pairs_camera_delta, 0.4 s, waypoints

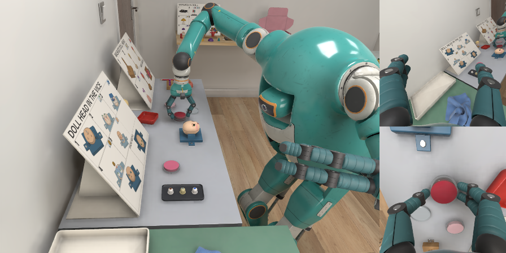R -41 -55 1227, -4 87 50, -99 5 -16, 52, tips 0 -34 145, 12 35 147, -12 35 147. L 157 38 401, -84 -24 48, 50 0 87, 126, tips 0 75 145, 12 -74 147, -12 -74 147. Base. Camera 1346, 3 -87 -50

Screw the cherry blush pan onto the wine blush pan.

R: position x=-2 y=+2 z=+0 rotation rx=-2.5 ry=+48.0 rz=+27.7 grip=-14 thumb thumb_x=+0 thumb_y=+10 thumb_z=-2 index index_x=+0 index_y=-9 index_z=-1 middle middle_x=+0 middle_y=-9 middle_z=-1 | L: position x=+0 y=+0 z=+0 rotation rx=+0.0 ry=+0.0 rz=-0.2 | base forward=+0 left=+0 turn_left=+0.0
